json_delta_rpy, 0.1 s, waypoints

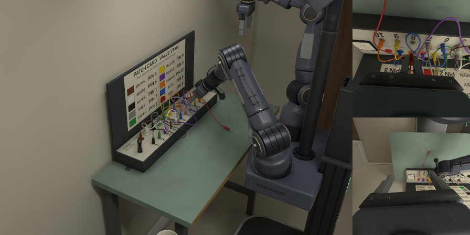R 393 -309 463, -1 0 -100, -10 100 0, 100. L 566 -131 126, 63 -1 -77, 3 100 0, 10. Base. Camera -249 1397 1110, 43 -73 -53, -86 -51 0

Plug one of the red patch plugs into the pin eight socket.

{"right": {"position": {"x": 0.2, "y": 0.9, "z": 0.0}}, "left": {"position": {"x": 0.0, "y": 0.0, "z": -18.0}, "rotation": {"roll": -0.6, "pitch": -0.5, "yaw": 1.2}, "grip": 0.00}, "base": {"forward": 0.1, "left": 0.3, "turn_left": 0.0}}
